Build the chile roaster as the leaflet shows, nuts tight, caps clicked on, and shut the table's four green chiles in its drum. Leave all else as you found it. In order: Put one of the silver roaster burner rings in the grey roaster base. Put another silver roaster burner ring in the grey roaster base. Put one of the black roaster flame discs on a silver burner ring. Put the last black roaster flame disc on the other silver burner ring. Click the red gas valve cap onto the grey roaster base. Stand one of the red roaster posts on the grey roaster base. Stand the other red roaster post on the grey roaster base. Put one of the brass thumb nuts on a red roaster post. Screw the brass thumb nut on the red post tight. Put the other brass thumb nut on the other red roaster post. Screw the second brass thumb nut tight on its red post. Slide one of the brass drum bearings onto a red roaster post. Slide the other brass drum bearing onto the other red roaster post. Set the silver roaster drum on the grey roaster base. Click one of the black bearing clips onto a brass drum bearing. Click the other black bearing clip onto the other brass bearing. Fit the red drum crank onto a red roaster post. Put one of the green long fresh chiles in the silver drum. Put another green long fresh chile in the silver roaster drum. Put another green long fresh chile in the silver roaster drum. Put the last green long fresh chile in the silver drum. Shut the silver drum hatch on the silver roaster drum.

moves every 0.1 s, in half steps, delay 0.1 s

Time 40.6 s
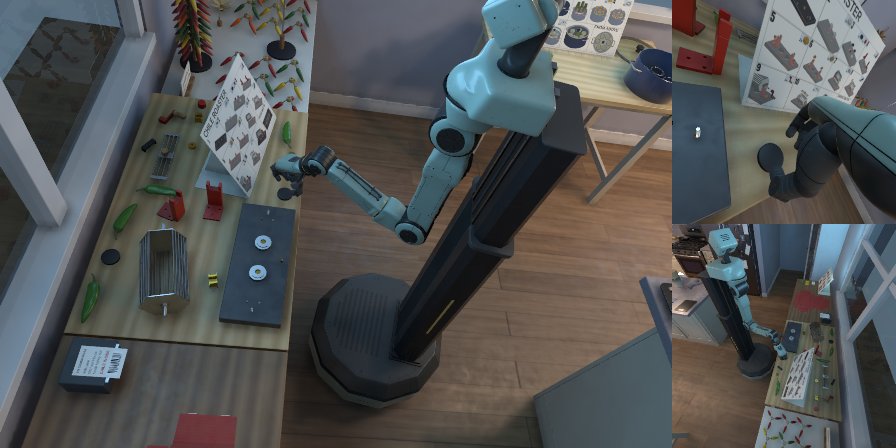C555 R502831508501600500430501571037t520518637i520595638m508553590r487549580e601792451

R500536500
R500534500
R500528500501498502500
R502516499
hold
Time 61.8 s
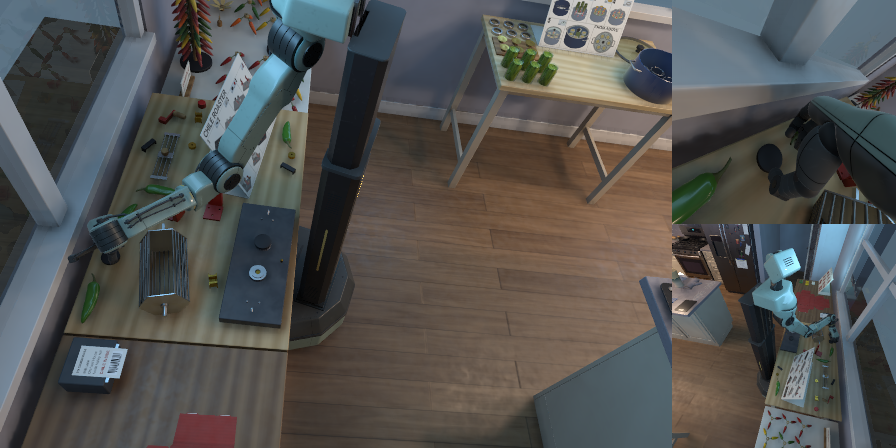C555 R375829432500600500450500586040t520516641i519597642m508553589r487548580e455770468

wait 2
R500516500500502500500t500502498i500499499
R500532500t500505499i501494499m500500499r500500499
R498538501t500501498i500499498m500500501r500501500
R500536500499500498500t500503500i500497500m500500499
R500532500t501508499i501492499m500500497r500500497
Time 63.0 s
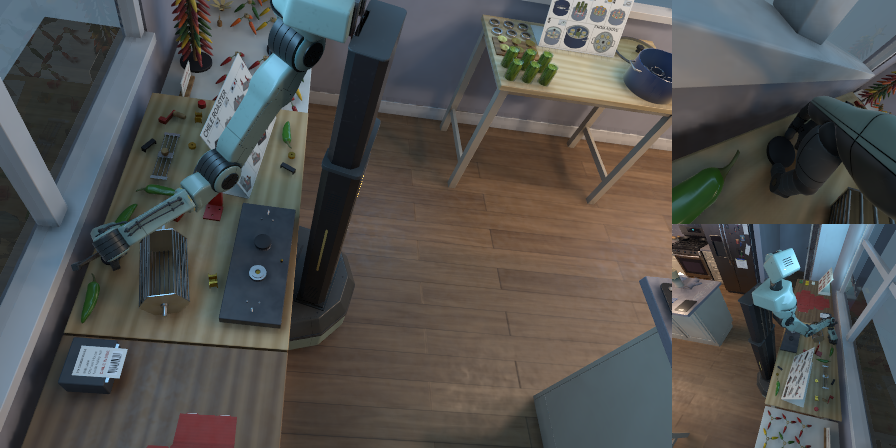C555 R374839432500600500451500587030t520522638i520590639m508553586r487549576e454769467

Rm500500497r500501497
Rt501501499i500500499m500500499r500501498
R501504502i500499499r500501500
Rt501501499m500500501r500499501
hold
Rt500502499i500499499m500500501
Rr500500501
hold
Rt500501499i500498499
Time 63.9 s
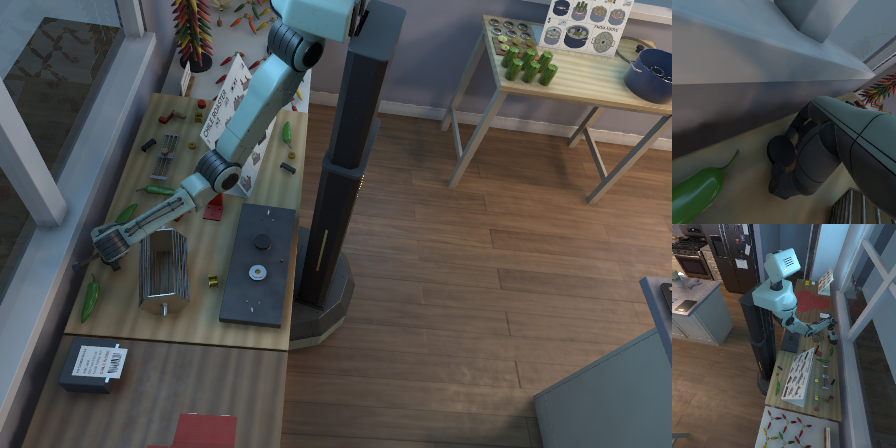C555 R374840433500600500451500587030t520522635i521590636m508552584r487549575e454769468

hold
hold
Rt500502499
hold
hold
Ri500499499
hold
Ri500498499
Rt501502499
R500502500
hold
Ri500498499
hold
hold
hold
R500502500t500501499i500498499
hold
hold
Rt501502499i500498499
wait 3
R500502500i500498499
hold
hold
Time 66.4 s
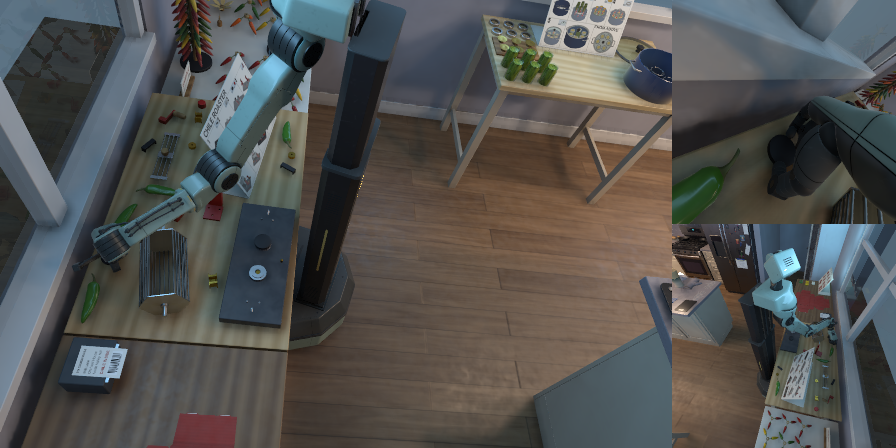C555 R374840433501600500450501587030t521523632i521590634m508552584r487549575e454769467

hold
Rt500501500i500499500
Rt501500500i500500501
Rt500499501
Rt499499502i500501502
Rt497499503i499501503
Rt497499504i499502504
Rt498496507i499503507
Rt499496506i498506508
Rt498497504i498507507
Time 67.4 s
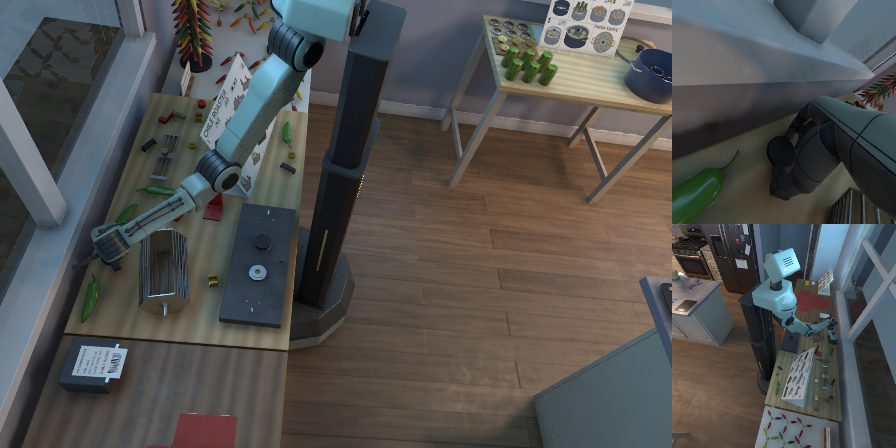C555 R374839432500600500451500587031t518521638i521589639m508552584r487549575e454769467

Ri499509505
Ri499510504
Rt501498500i499511503
Rt503499499i499512502
Rt503499500i499513502
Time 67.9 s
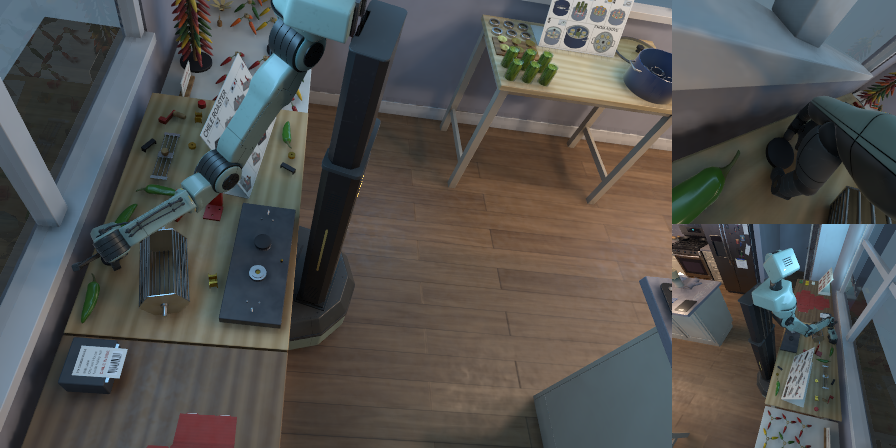C555 R374838432499600500450499587034t517518641i520590643m508552584r487549575e454769467

Ri499513502
R501510504i498514502
R501496504i499514501
R499480506i499511500
R499464503i500501498m500500501
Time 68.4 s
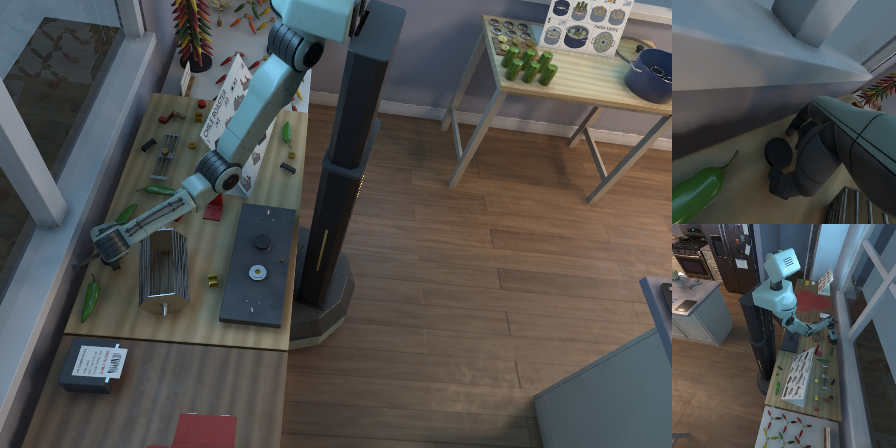C555 R374837432500600500450500587042t520517641i519603644m508552584r487549575e454769467

R500458500t500499500i501494498m500500503r500500502
R502464499500500500500i501493499m500500504r500499503
R499476498i501495499m500500504r500499504
Rt500499500
hold
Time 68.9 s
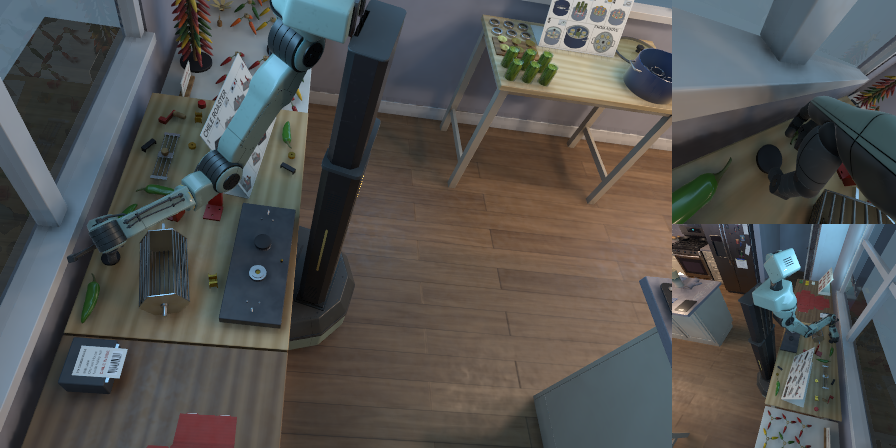C555 R374828432500600500450500587039t520517641i520597642m508552589r487548579e455770468

hold
hold
hold
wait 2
R502488499t500501498i499499500
R503480498t500505500i500495500m500500499r500500499
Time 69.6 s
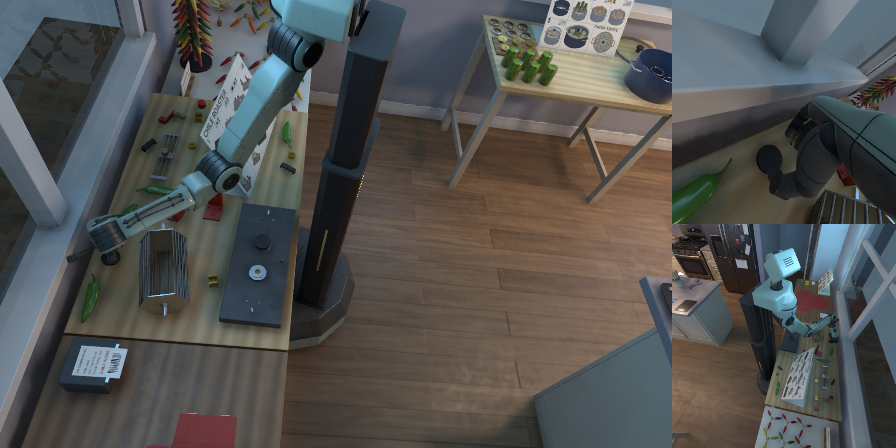C555 R374829432500600500450500587039t520516641i520597642m508552589r487548579e455770468

R502496499t500500498i500499498m500500501r500500501
R500514500t500503500i500497499m500501500r500501500
R499514498t500508498i501492498m500500497r500501497
R499506498t500499500i500501500m500500501r500501500
Rt500503499i500497499m500500499r500500499
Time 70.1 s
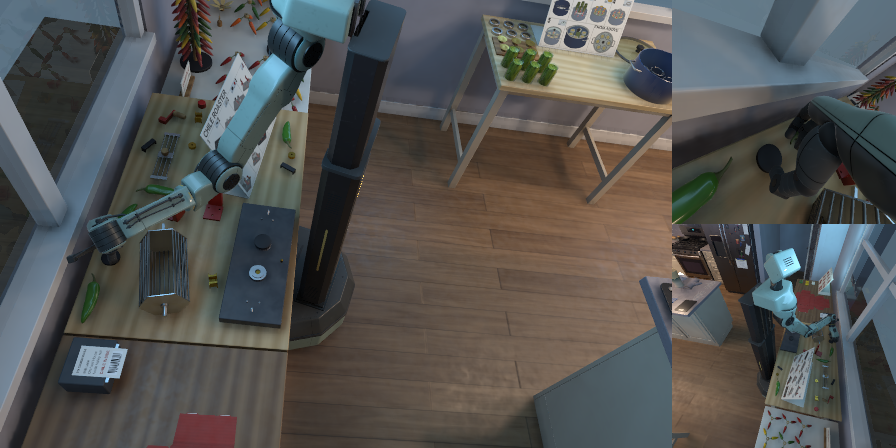C555 R375828432500600500450500587032t520521639i520591640m508553588r487549579e455769468

Rt501507498i501494498m500500496r500500497
Ri501491498m500500496
Rt500493499i499507499m500500503r500499503
hold
hold
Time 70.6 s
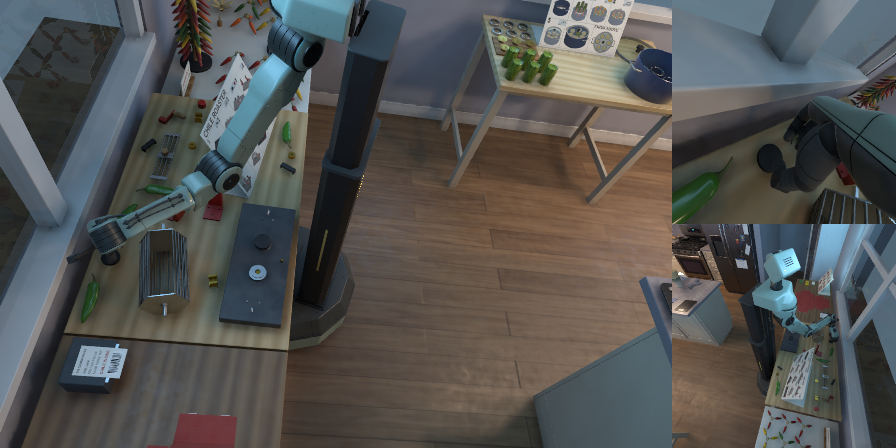C555 R375829432500600500450500587023t521527637i521586638m508552586r487549576e455769468

R501516502t500497500
R501532502t499499500
R501538502
R500534500t500500499
R500532500t501500500
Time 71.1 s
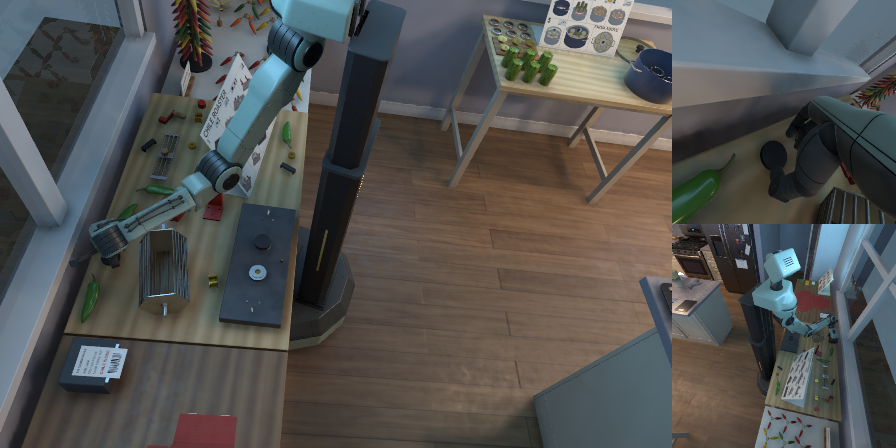C555 R375834432500600500450500587037t519518637i520595638m508553590r487548580e455769468

R500526500
R501516502
hold
hold
Rt501503494i501496494
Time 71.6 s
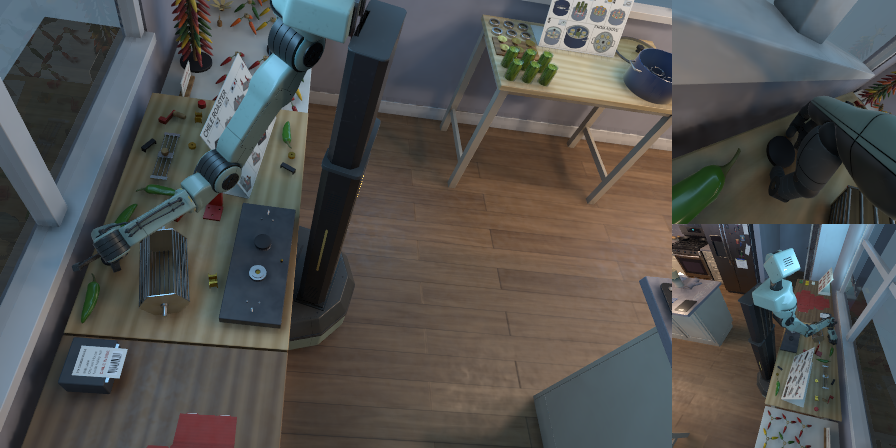C555 R375839432500600500450500587037t520518637i520595638m508553590r487548580e454769467

Rt502505492i502495492
Rt502505493i502495494
Rt501504497i501496498
Rt501503499i501496500
Rt499498502i500495500
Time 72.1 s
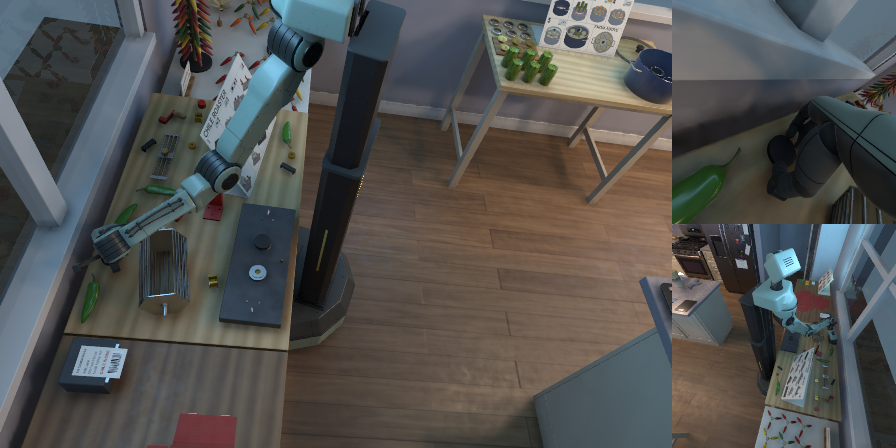C555 R375840432500600500450500587028t522523629i522589631m508553590r487548580e454769467

Rt499501502i500497499m500500499r500500499
Rt500507500i501492497m500500496r500500497
Rt501514497i502489495r500500496
Rt502515496i502488495m500500496r500500496
Rt502515494i502487495m500500496r500500496
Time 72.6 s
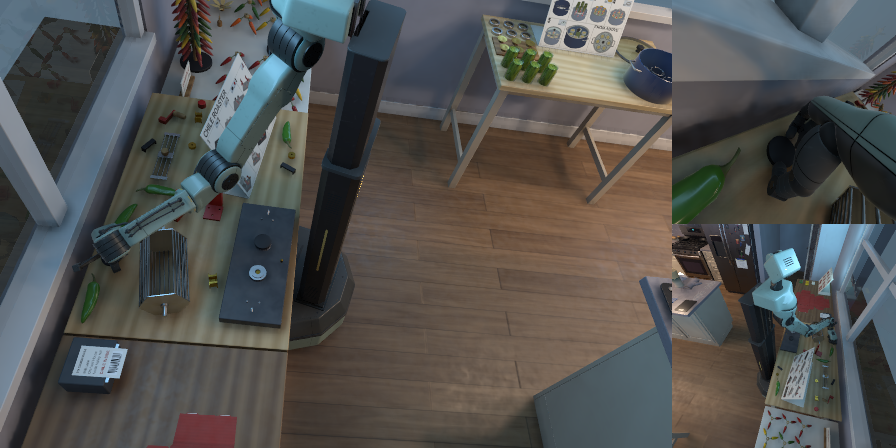C555 R375840432500600500450500587028t521522631i522587631m508553586r487548577e454769467

Rm500500496r500500497
Rm500500496r500500497
Rm500500496r500501497
hold
Rm500500497r500501497
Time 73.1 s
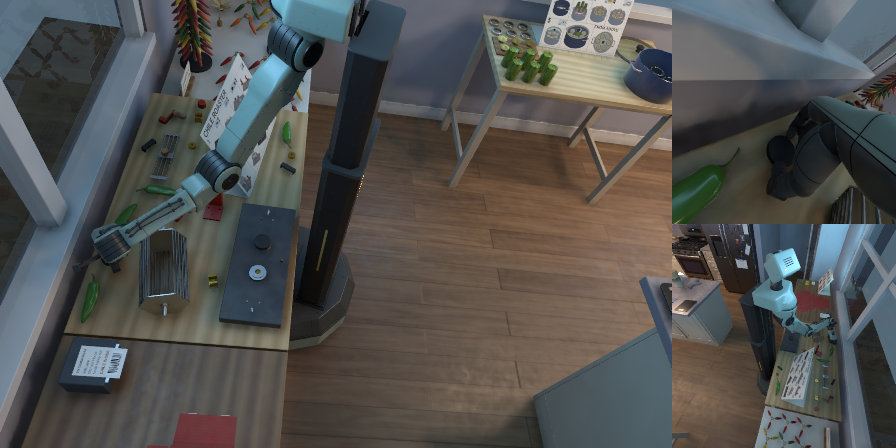C555 R375840432500600500450500587028t522523631i522587631m508553580r487548572e454769467

hold
R500492500m500501497r500501498
R500480500
R500468500499500503500r500502499
R503462501501500504500
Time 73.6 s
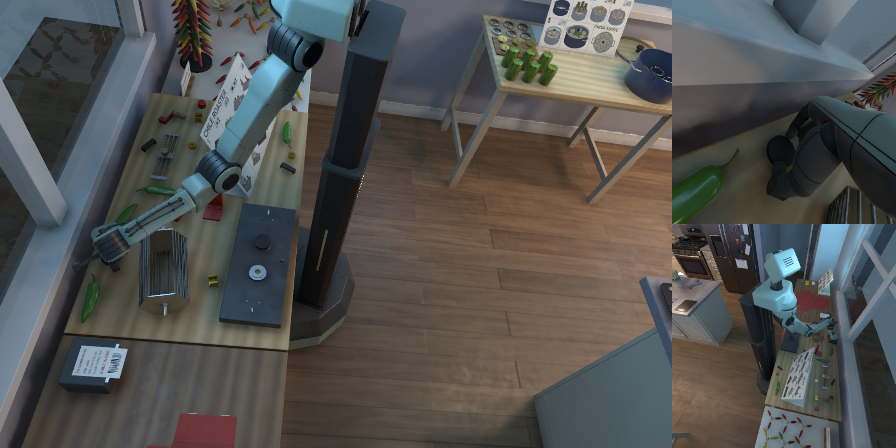C555 R375838432500600500450500587029t522523630i522587631m508554576r487550569e454769468

R511454498500496507500
R524444496500490507500
R536436496501484509500
R544434495500476507500
R550438496499472503500
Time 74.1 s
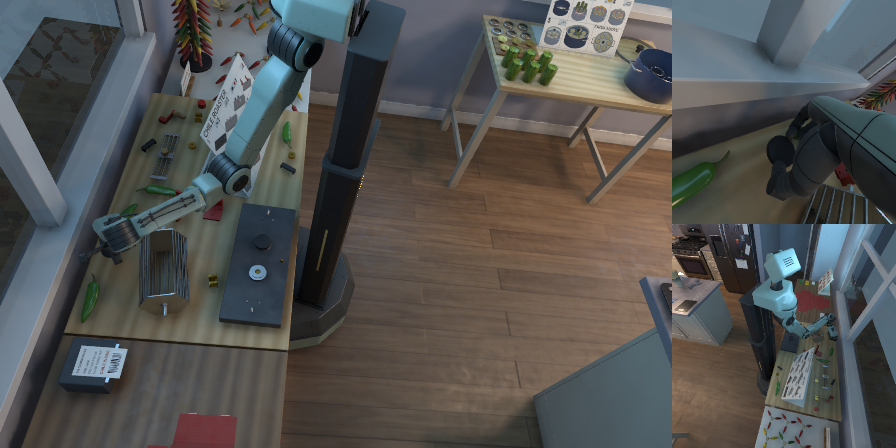C555 R379824431493600499444497583029t522523630i522587631m508554576r487552568e462775471

R553438494500468500500
R564438491502462499500
R574438489501456497500
R586444489501450494500
R604454487503442493500
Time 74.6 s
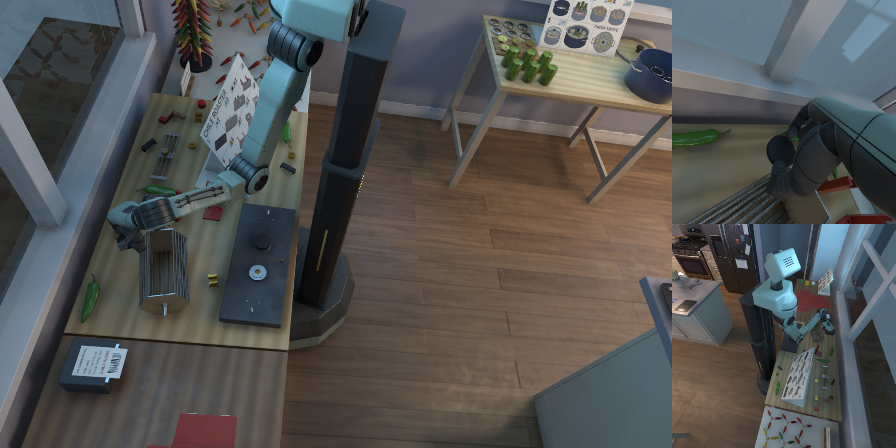C555 R396806429493600496420497560029t522523630i522587631m508554576r487552568e475783480

R617472488503436493500
R623494486502434492500
R621514487503432493500
R617528488502432496500
R613538490502432496500
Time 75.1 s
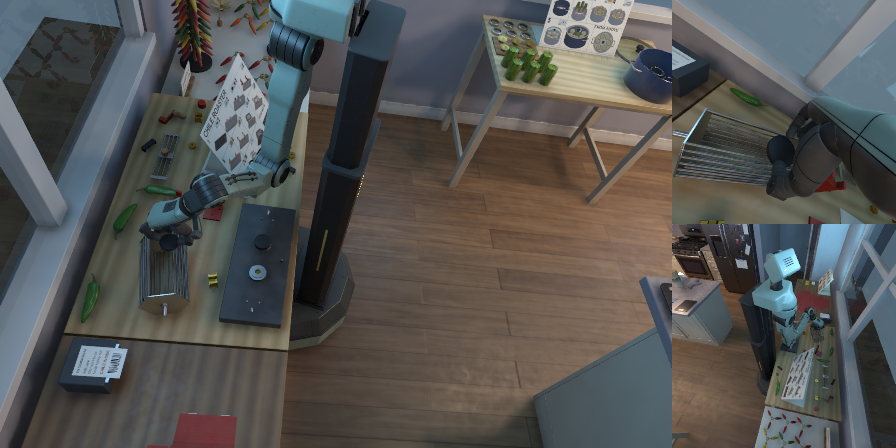C555 R427801425500600497400500505029t522523630i522587631m508554575r487552568e491790494

R609540491501432497500
R609542491499432498500
R613542493499432498500
R615542493499432498500
R617542492500432500500
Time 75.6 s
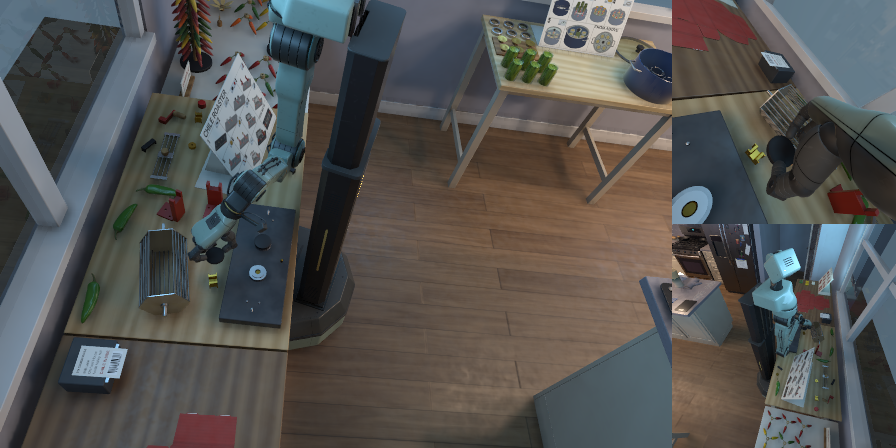C555 R457811423501600500417501444029t522523630i522587631m508554575r487552568e502792518

R608542493499436498500
R583542495499442498500
R553536496499452498500
R528528498499466498500
R510518501499480498500
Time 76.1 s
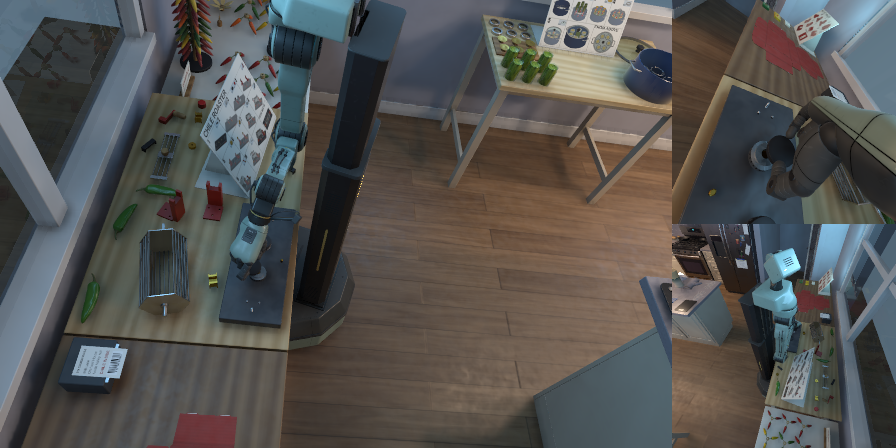C555 R482822422499600501460500408029t522523630i522587631m508554576r487552568e503790532

R504510499
R502504499499498498500
R500500500499498498500t500515494i502487496r500500499
hold
hold
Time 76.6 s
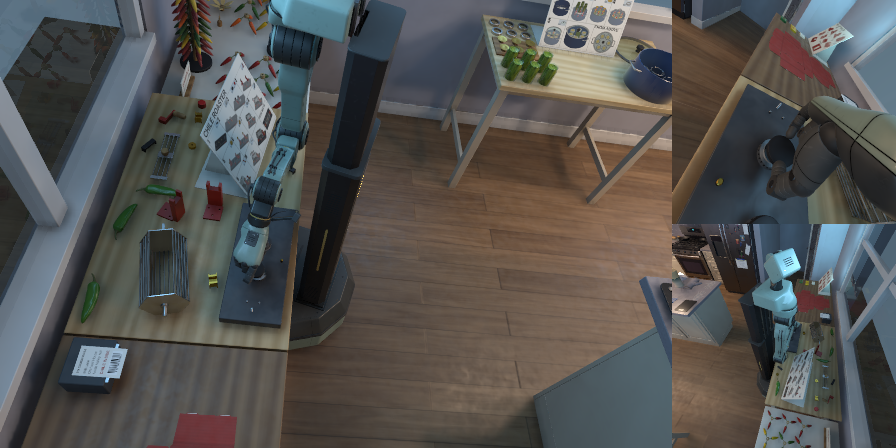C555 R483825422500600500469500405029t522523630i522587631m508554575r487552568e504790533

hold
hold
R507502500496500498500
R513506501493500497500
R510508501494500499500
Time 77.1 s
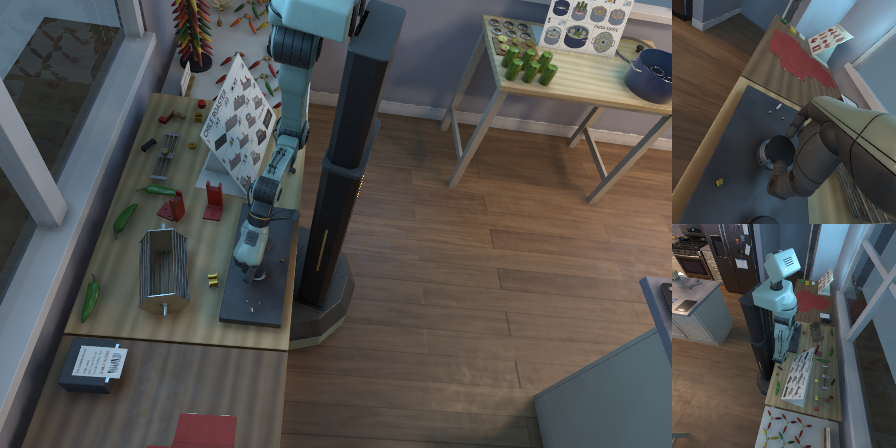C555 R484825421501600499469499405028t521524629i522588632m508554575r487552567e504790534

R503508501
R500508500
R500508500
R500508500
R500510500
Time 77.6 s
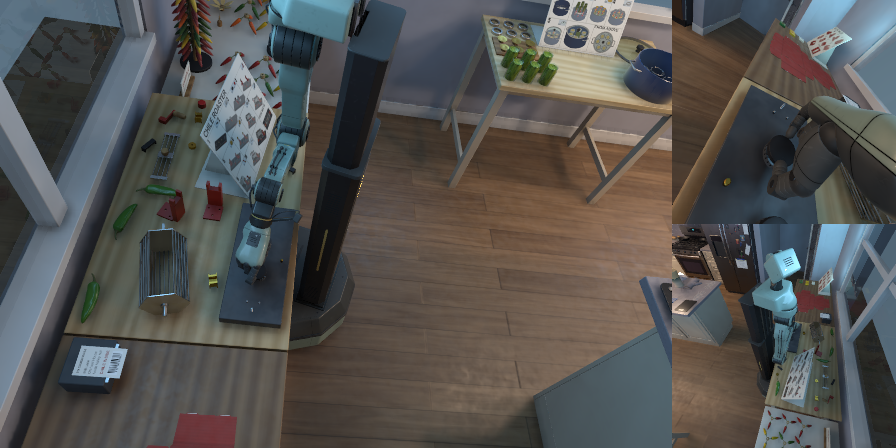C555 R485827421501600497469497405028t521524629i522588632m508554575r487552567e504789536

R499510498
Rt501512497i503484494
hold
hold
hold
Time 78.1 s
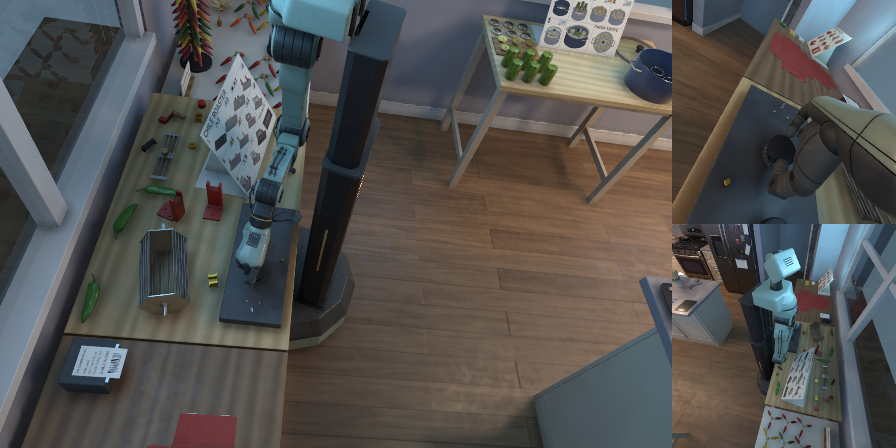C555 R485827421501600497469497405028t521525628i522590632m508554576r487552567e504789536

R500508500
hold
hold
R501508502
hold
R501508504
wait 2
Rt502511499i502483493
hold
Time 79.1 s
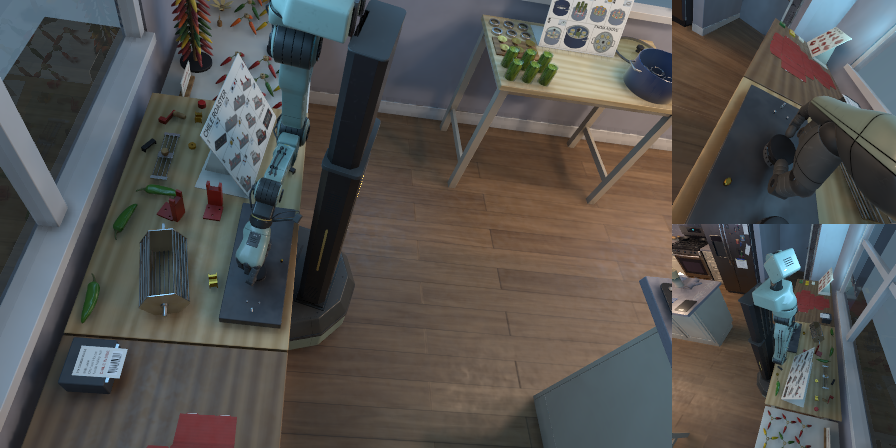C555 R485827422501600496469497405028t521525628i523590632m508554575r487552567e504789537

hold
R502508506
hold
R502510506
R503510508
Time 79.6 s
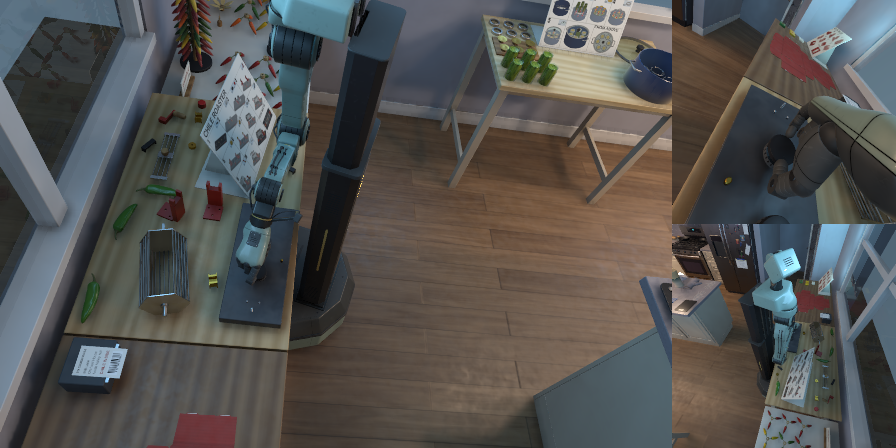C555 R485827422501600496469497405028t521525628i522590632m508554575r487552567e504789537

hold
hold
Rt501509498i501493499
Ri500495500
Rt500506498i500495500
